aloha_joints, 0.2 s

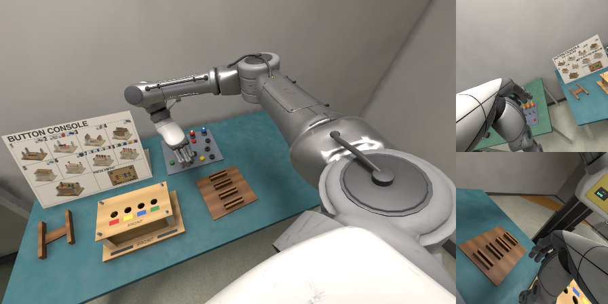R joints 75 45 -77 86 115 -103 -123, 586 -211 994, 1 -3 -100, -100 0 -1, 65, tips 12 10 134, 25 91 136, 7 91 136, -11 92 131. L joints -14 87 69 124 102 -105 30, 367 530 1380, 0 0 -100, -100 0 0, 104, tips 9 10 133, 25 -112 135, 7 -113 135, -11 -113 131. Torso joints 818. Base. Head -38 47. Camera 117 -48 1516, 53 -42 -73, -62 -79 0
[-0.236, 1.523, 1.198, 2.156, 1.772, -1.830, 0.528, 1.00, 0.009, 0.010, 0.133, 0.025, -0.112, 0.135, 0.007, -0.113, 0.135, -0.011, -0.113, 0.131, 1.312, 0.783, -1.340, 1.493, 2.013, -1.794, -2.147, 0.63, 0.012, 0.010, 0.134, 0.025, 0.091, 0.136, 0.007, 0.091, 0.136, -0.011, 0.092, 0.131, 0.818, 0.000, 0.000, 0.000, -0.665, 0.821]

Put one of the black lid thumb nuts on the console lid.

[-0.236, 1.521, 1.198, 2.155, 1.772, -1.831, 0.526, 1.00, 0.009, 0.010, 0.133, 0.025, -0.112, 0.135, 0.007, -0.113, 0.135, -0.011, -0.113, 0.131, 1.312, 0.783, -1.340, 1.494, 2.013, -1.794, -2.145, 0.63, 0.012, 0.010, 0.134, 0.025, 0.092, 0.136, 0.007, 0.091, 0.136, -0.011, 0.092, 0.131, 0.818, 0.007, -0.053, 0.039, -0.662, 0.821]
